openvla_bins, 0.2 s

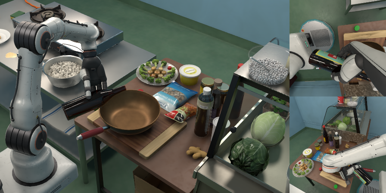R -238 17 1626, 12 85 -51, 1 51 86, 67, tips 20 24 176, 29 111 178, 6 112 178, -18 113 173, -39 108 155. Camera 1236, 1 -78 -62

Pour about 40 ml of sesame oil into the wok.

127 129 128 121 118 140 96 128 128 128 128 128 128 128 128 128 128 128 128 128 128 128
